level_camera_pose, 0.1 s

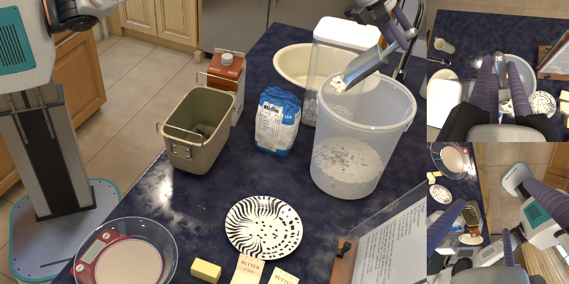R -454 383 774, 0 100 0, -95 0 -30, 116. L 424 514 871, 66 75 -11, -13 -4 -99, 31. Camera 963, 0 69 72, 100 0 0
R386596443500600500405500470116 L606628468566575489487496401031

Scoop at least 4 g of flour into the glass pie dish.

L606628468566575489487496401001
